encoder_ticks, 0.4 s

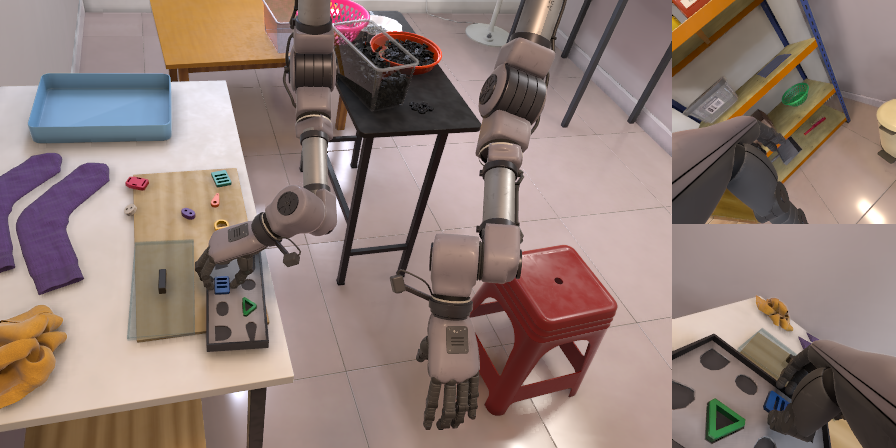R joints -5 -4 70 -55 -71 106, 355 -364 40, 1 -17 -98, 9 -98 17, 29, tips 15 25 124, 22 68 125, 5 69 125, -11 40 65, -27 38 58. L joints 35 -17 39 153 40 -160, 622 -23 104, 0 0 -100, -100 0 0, 96, tips 15 12 123, 26 -105 124, 5 -106 125, -16 -106 122, -40 -102 103. Torso joints 650. Base. Camera 1082 -308 916, -71 14 -69, 8 99 12
1990,2004,2845,1422,1246,3258,29,15,25,124,22,68,125,5,69,125,-11,40,65,-27,38,58,2444,1859,2491,3794,2499,232,96,15,12,123,26,-105,124,5,-106,125,-16,-106,122,-40,-102,103,650,0,0,2048

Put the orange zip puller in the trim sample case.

1974,2002,2889,1428,1229,3233,29,15,25,124,22,69,125,5,69,125,-11,40,66,-27,38,60,2443,1859,2492,3794,2500,231,96,15,12,123,26,-105,124,5,-106,125,-16,-106,122,-40,-102,103,650,0,0,2048
